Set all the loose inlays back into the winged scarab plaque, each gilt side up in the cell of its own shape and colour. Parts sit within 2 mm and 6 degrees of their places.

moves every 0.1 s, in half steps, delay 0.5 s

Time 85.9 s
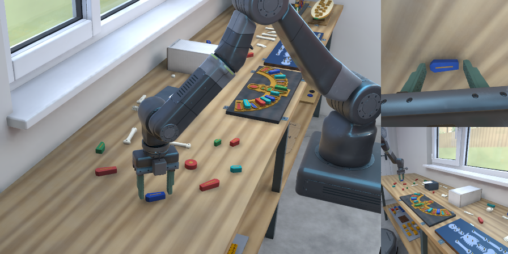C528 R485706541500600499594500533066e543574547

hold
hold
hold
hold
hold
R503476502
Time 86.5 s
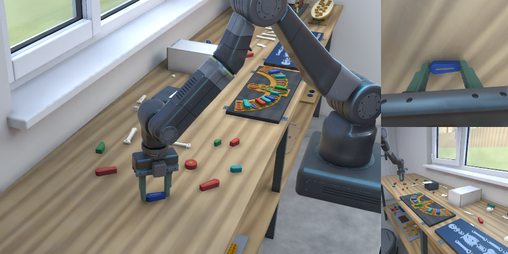C528 R485707541500600500594500533051e542575547

R505452506
R515428524502498501500
R528418546500494500500
R544436575500488500500
R559466599500482500500
R565486610500474500500
R567494612500466500500
R567498612503460500500
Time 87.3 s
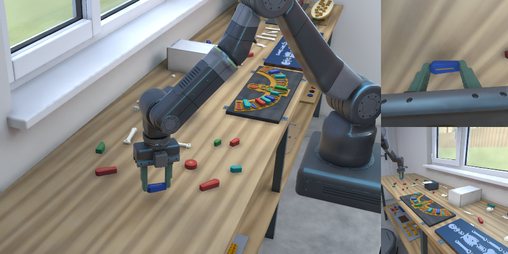C528 R486698543500600500594500533051e547569550

R565500613503458500500
R565500613500456500500
R567500612500456500500
R567498612503456500500
R565500613503456500500
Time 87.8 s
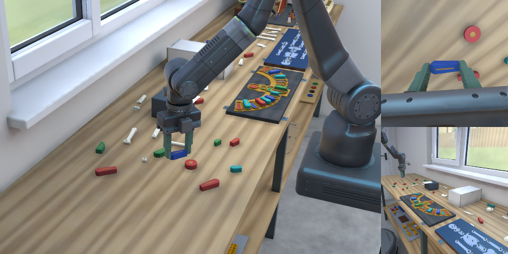C528 R502689572500600499583501555051e559556568

R565500613503454500500
R565500613502454501500
R567500612500456500500
R565500613501456498500
R565498613503456500500
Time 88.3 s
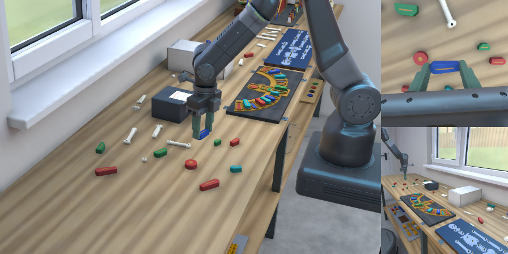C528 R520689602500600499554501584051e566552584

R565498613503456500500
R565500613503456500500
R565502613503458500500
R563500614503466500500
R564502612501472498500
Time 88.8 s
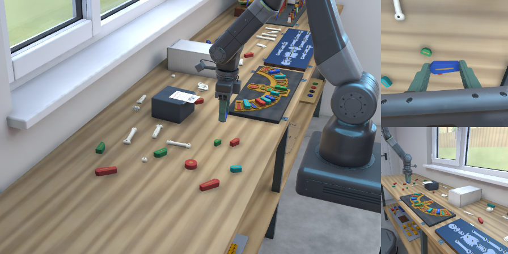C528 R537689633500600499515501599051e572551601

R560514607501480498500
R554526595501486498500
R537536565
R518538533503496500500
R504524511
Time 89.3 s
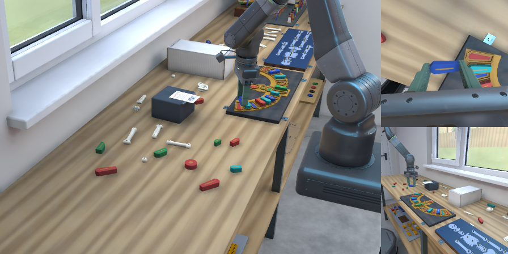C528 R553689660499600499481500598051e577554615

R502508501
hold
hold
hold
hold
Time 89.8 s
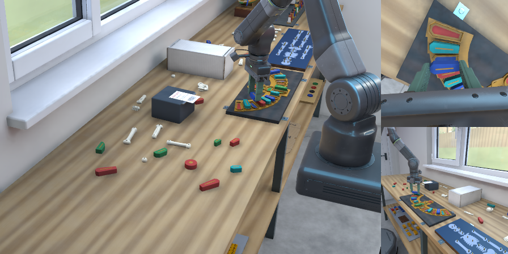C528 R564697681500600499470501595051e579561632

R498498496
hold
R499498494
hold
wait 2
R501512498500502500500
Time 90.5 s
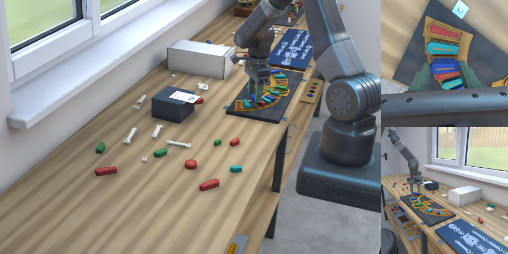C528 R564698681500600500469500595051e579562632

R503524500
R503524500
R501516498
hold
hold
hold
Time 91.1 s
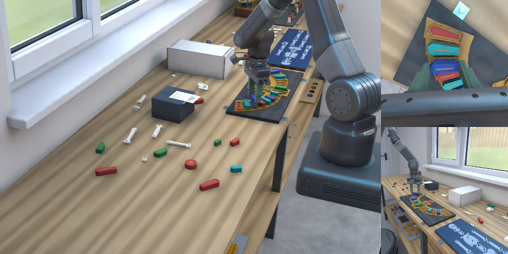C528 R564699681500600500470500595051e578562633

R501500498501500498510
R501500498501500498509
hold
hold
hold
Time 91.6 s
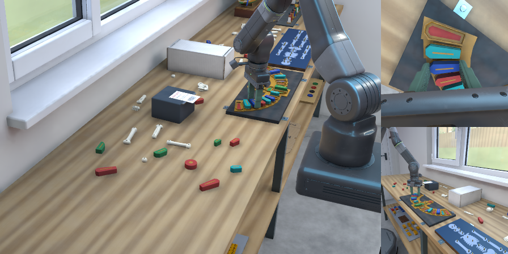C528 R564703681500600500470500595051e577565635

R500498497
hold
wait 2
R500480497
R497460490502502501500
R483452465502506501500
